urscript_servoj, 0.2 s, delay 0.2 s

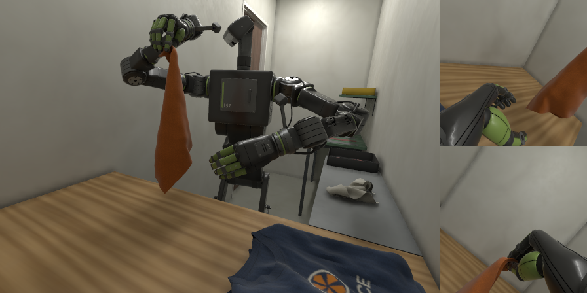R joints 97 33 -57 118 40 -102 63, 516 -112 513, 57 -1 -82, 82 -1 57, 0, tips 13 40 124, 22 49 125, 3 49 126, -13 47 122, -28 49 109. L joints 68 42 -73 76 132 -47 2, 553 81 230, -37 -78 -51, -90 43 0, 60, tips 15 -9 125, 21 -84 126, 4 -84 125, -12 -84 121, -28 -87 109. Torso joints 444. Base. Camera 1114 243 405, -93 -29 -23, -31 95 4
servoj([1.6942, 0.5778, -0.9917, 2.0576, 0.6903, -1.7798, 1.1048]) # right
rq_move(255) # right
set_thumb([0.013, 0.040, 0.124]) # right
set_index([0.022, 0.049, 0.125]) # right
set_middle([0.003, 0.049, 0.126]) # right
set_ring([-0.013, 0.047, 0.122]) # right
set_little([-0.028, 0.049, 0.109]) # right
servoj([1.1844, 0.7393, -1.2677, 1.3218, 2.3071, -0.8210, 0.0311]) # left
rq_move(95) # left
set_thumb([0.015, -0.009, 0.125]) # left
set_index([0.021, -0.084, 0.126]) # left
set_middle([0.004, -0.084, 0.125]) # left
set_ring([-0.012, -0.084, 0.121]) # left
set_little([-0.028, -0.087, 0.109]) # left
set_torso([0.444])
set_base([0.000, 0.000, 0.0000])

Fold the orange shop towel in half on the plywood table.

rq_move(254) # right
set_thumb([0.020, 0.075, 0.105]) # right
set_index([0.018, 0.029, 0.115]) # right
set_middle([0.005, 0.038, 0.120]) # right
set_ring([-0.013, 0.048, 0.122]) # right
set_middle([0.004, -0.085, 0.125]) # left
set_ring([-0.012, -0.085, 0.122]) # left
set_little([-0.028, -0.086, 0.109]) # left
